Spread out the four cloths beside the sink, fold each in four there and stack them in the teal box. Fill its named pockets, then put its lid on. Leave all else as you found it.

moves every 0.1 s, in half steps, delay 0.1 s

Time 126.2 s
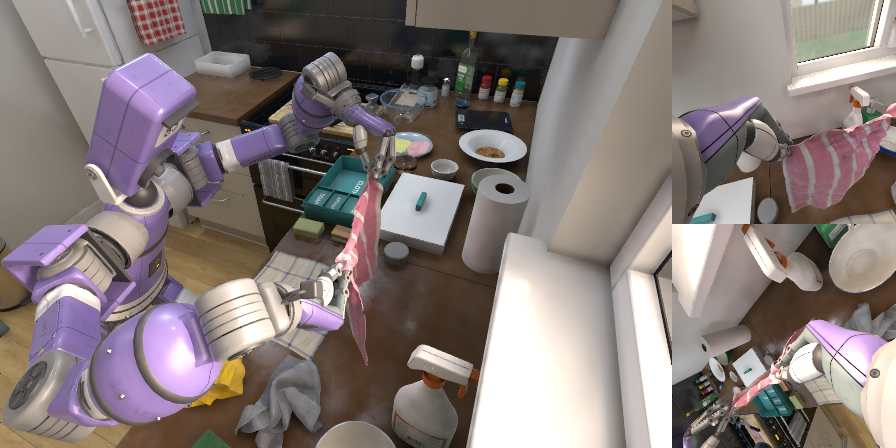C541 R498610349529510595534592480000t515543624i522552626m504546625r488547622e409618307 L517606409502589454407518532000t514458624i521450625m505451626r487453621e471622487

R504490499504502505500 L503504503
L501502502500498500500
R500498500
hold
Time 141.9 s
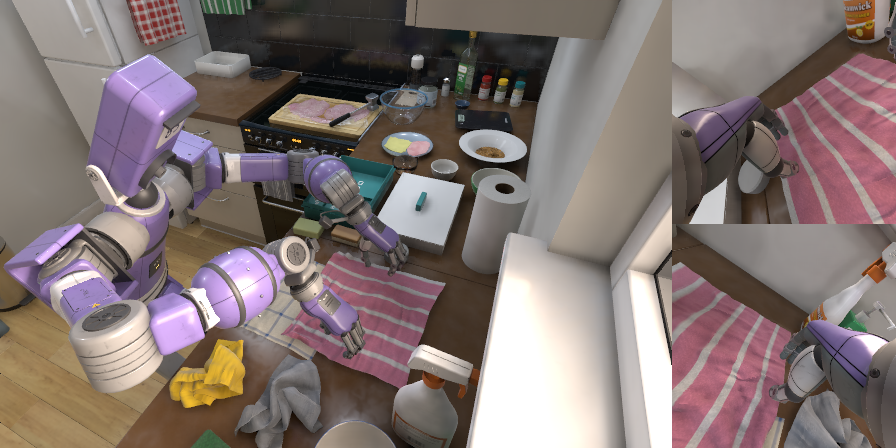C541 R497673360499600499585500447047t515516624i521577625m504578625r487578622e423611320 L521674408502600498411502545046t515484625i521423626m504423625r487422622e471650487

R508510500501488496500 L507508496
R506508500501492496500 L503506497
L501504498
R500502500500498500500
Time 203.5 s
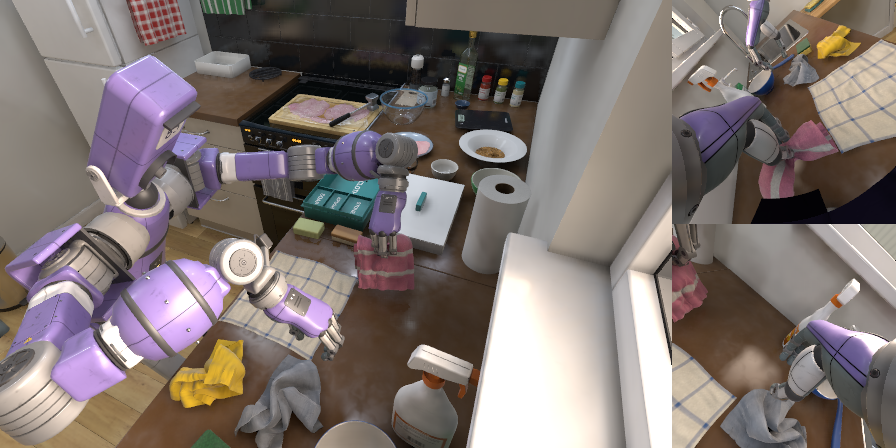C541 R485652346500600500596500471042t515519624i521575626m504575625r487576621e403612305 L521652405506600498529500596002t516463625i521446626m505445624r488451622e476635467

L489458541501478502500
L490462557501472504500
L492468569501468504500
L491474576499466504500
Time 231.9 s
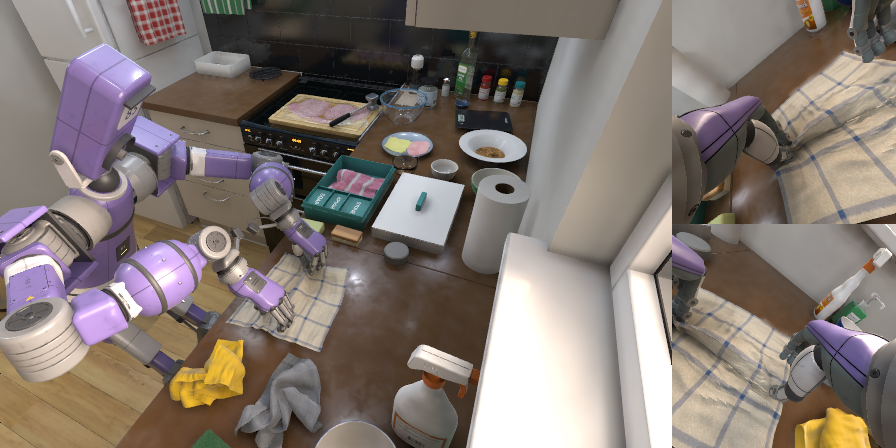C541 R459677377502600499591498459045t515517624i521576625m504577625r488577622e388619329 L478684418502600499411502545000t514463625i522450625m505452625r487453622e441659500

R507518509500504500500
R505518505500504500500
R503518504
R502518500
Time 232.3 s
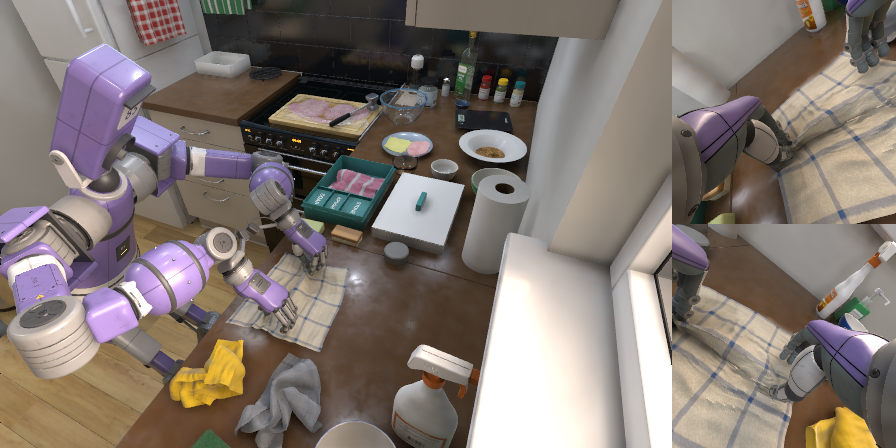C541 R460680379501600499590499457045t515517624i521576625m504577625r488577622e391621331 L478684418502600499411502545000t514463625i522450625m505452625r487453622e441659500

R502518500
R500516500
R500512500
R500508500
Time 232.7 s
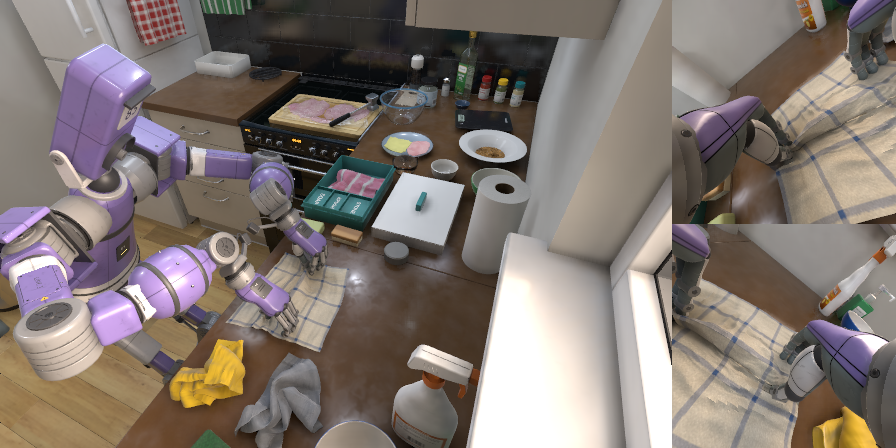C541 R460684379501600499590499456045t515517624i521576625m504577625r488577622e392622331 L478684418502600499411502545000t514463625i522450625m505452625r487453622e441659500

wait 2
Rt500505500i500495500m500495500r500495500
hold
Rm500495500r500495500
Rt500504500i500496500m500495500r500495500
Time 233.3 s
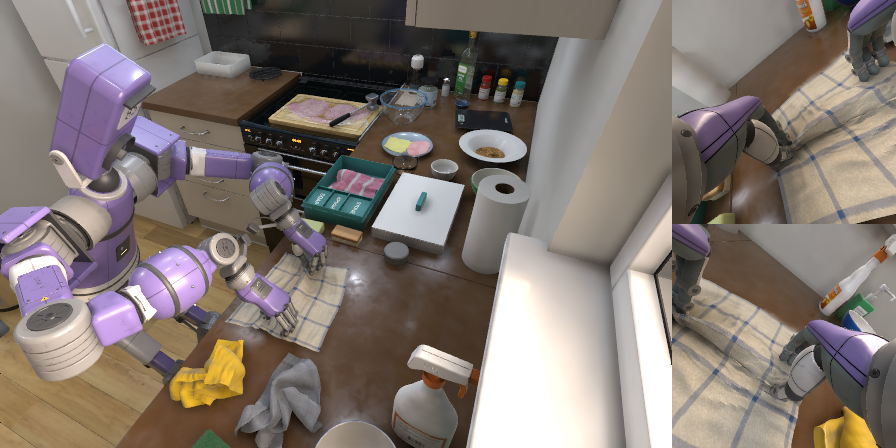C541 R460684379501600499590499456039t515519624i521573625m504573625r488574622e392623331 L478684418502600499411502545000t514463625i522450625m505452625r487453622e441659500

Rt500504500i500496500m500495500r500495500
Rt500504500i500496500m500495500r500495500
Rt500505500i500496500m500495500r500495500
Rt500505500i500496500m500495500r500495500
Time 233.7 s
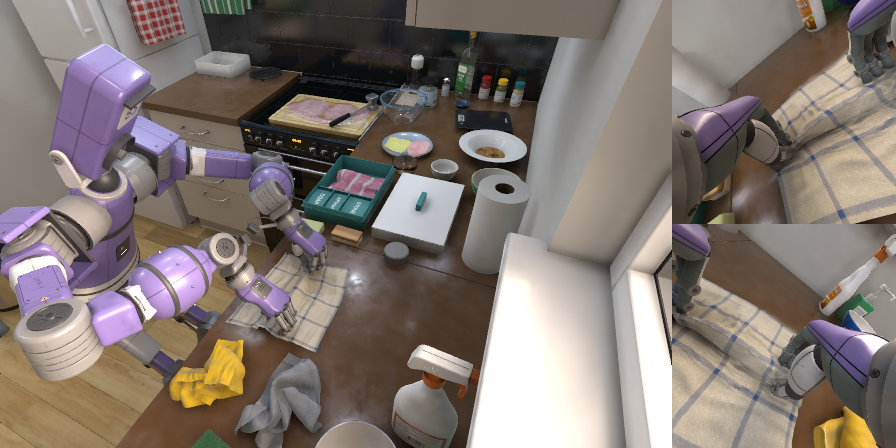C541 R460684379501600499590499456032t515521624i521568625m504568625r488568622e392623331 L478684418502600499411502545000t514463625i522450625m505452625r487453622e441659500

Rt500506500i500496500m500495500r500495500
Rt500507500i500496500m500495500r500495500
Rt500503499i500496500m500495499r500495500
Ri500495500m500494499r500495500
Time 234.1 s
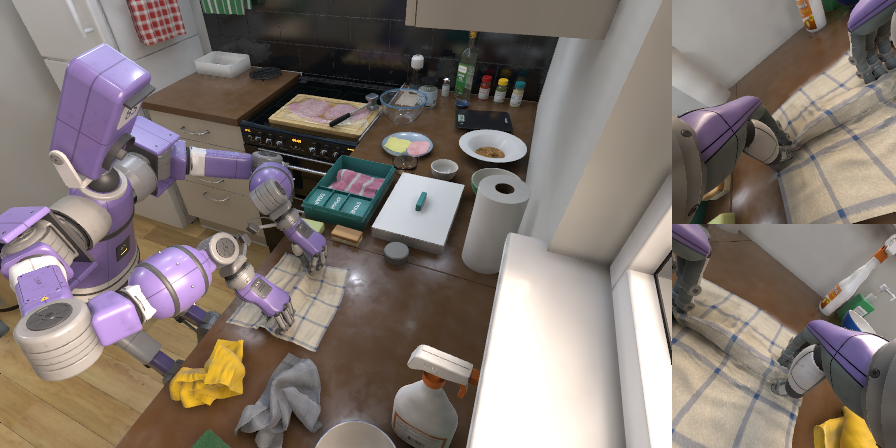C541 R460684379501600499590499456023t515525625i521563625m504561626r488562622e392623331 L478684418502600499411502545000t514463625i522450625m505452625r487453622e441659500

Ri500495500m500495500r500495500
Ri500495500m500496500r500495500
Ri500495500m500496500r500495500
Ri500495500m500495500r500495500
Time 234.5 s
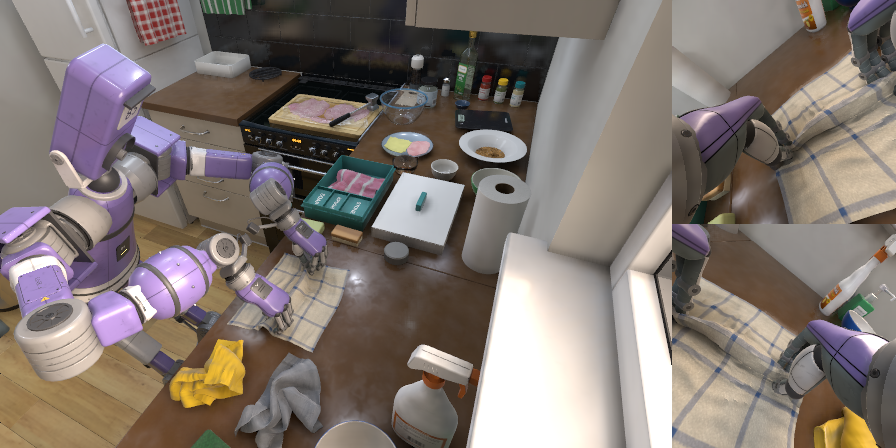C541 R461684379501600499590499456015t515525624i521557625m504555625r488555622e392623331 L478684418502600499411502545000t514463625i522450625m505452625r487453622e441659500

Ri500495500r500495500
Ri500495500m500495500r500495500
Ri500495499m500495500
Rt500502500i500497499m499500500
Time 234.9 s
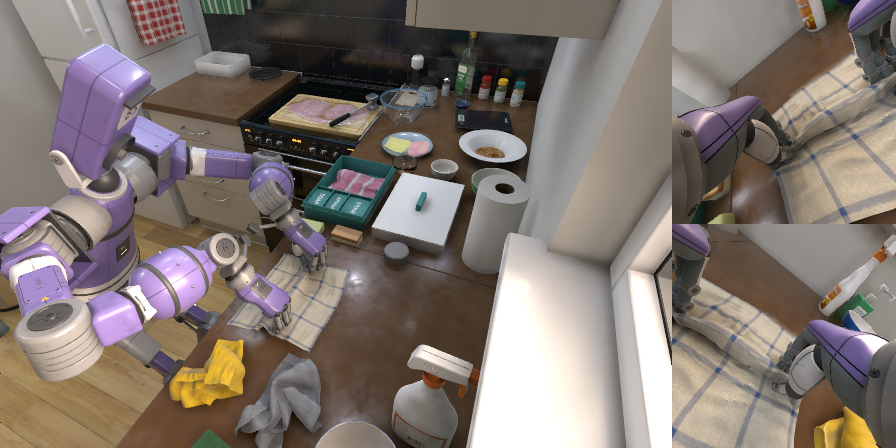C541 R461684379501600499590499456011t515525624i521552626m504550625r488549622e392623331 L478684418502600499411502545000t514463625i522450625m505452625r487453622e441659500

Rt502517496i499491496m500497498
Rt503531490i498485493m501494496
Rt505538483i498480490m501490494
hold
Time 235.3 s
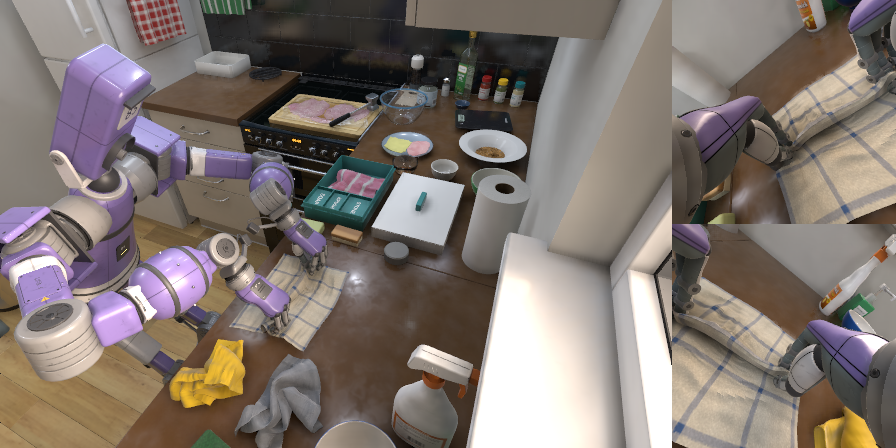C541 R460684379501600499590499456000t515533623i521547624m505547624r488547622e392623331 L478684418502600499411502545000t514463625i522450625m505452625r487453622e441659500

Rt504535483i497480489m500489494
Ri498479488m500488494
Rt504536482i497478488
hold
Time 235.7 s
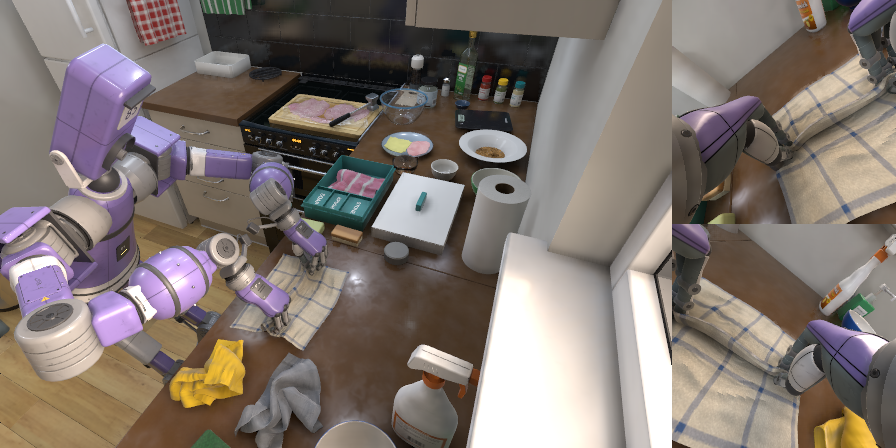C541 R460684379501600499590499456000t516534623i521546624m504546624r488547622e392623331 L478684418502600499411502545000t514463625i522450625m505452625r487453622e441659500

Rt504537482
Ri497479488
hold
hold
Rt504537482
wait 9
R502496500 L500498502
R500490498 L500492502
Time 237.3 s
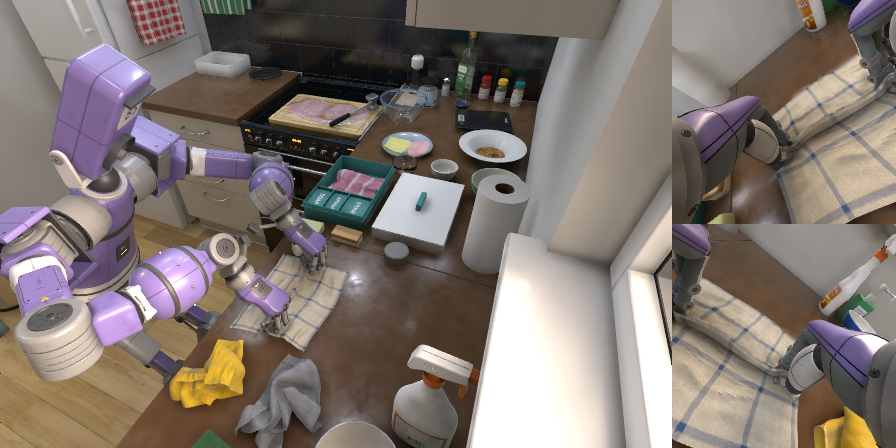C541 R460684379501600499590499456000t516534624i521547625m504546625r488547622e392623331 L478684418502600499411502545000t514463625i522450625m505452625r487453622e441659500

R500480498500498498500 L502482502500498500500
R500472498 L502472502e506480497
R500464498500498500500 L500464502500498500500e508474497
R500460498 L500460502
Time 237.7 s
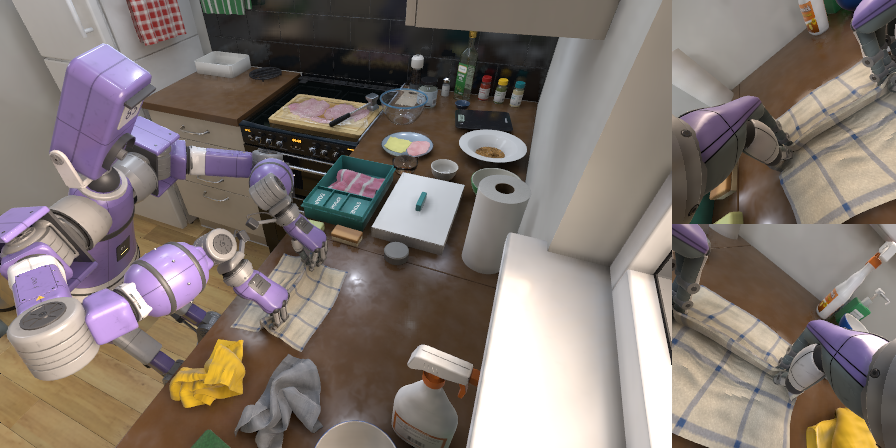C541 R460679379502600499590498457000t516535624i521547625m504546624r488547622e391621330 L478679418502600499410502544000t514462624i522451625m505452625r487453622e441656500

R498460500 L498460502
R496460501 L498460502502500500500
R492460503 L494460503502500502500
R490460503500500502500 L493458505
